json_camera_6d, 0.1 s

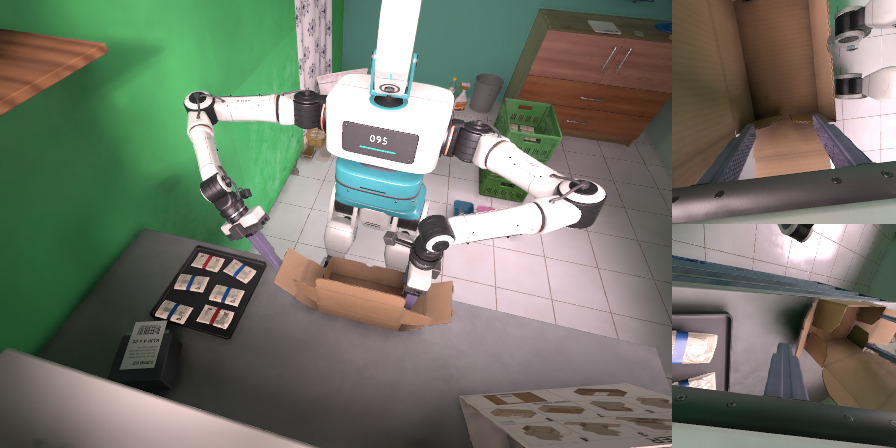R -168 108 956, 52 77 37, 79 -28 -55, 0. L 181 186 893, -9 65 76, 25 -72 65, 89. Base. Camera 878, 2 -66 -75
{"right": {"position": [-0.168, 0.108, 0.956], "rotation": [0.319, -0.574, 0.754, 0.790, -0.278, -0.546], "gripper": 0.000}, "left": {"position": [0.181, 0.186, 0.893], "rotation": [-0.965, -0.246, 0.092, 0.246, -0.721, 0.648], "gripper": 0.089}, "base": [0.000, 0.000, 0.000]}

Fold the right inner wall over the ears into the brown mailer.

{"right": {"position": [-0.151, 0.112, 0.953], "rotation": [0.314, -0.574, 0.756, 0.781, -0.297, -0.550], "gripper": 0.040}, "left": {"position": [0.182, 0.192, 0.901], "rotation": [-0.966, -0.242, 0.096, 0.246, -0.725, 0.643], "gripper": 0.081}, "base": [0.000, 0.000, 0.000]}
